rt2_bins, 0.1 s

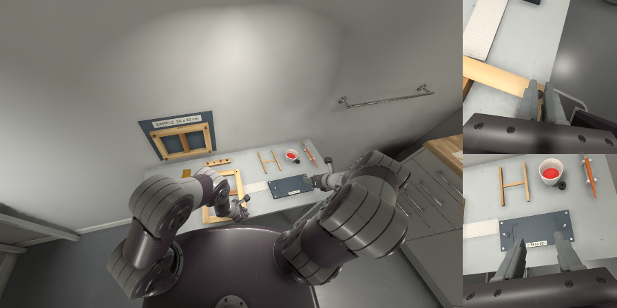R 398 -421 189, 54 11 -84, 19 -98 0, 48. L 296 -94 46, 15 -51 -85, -96 -28 -1, 13. Base. Camera 15 -7 944, 59 -3 -80, -6 -100 0

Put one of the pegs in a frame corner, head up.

0 128 128 128 128 128 128 126 129 128 126 128 128 128 255 128 128 128
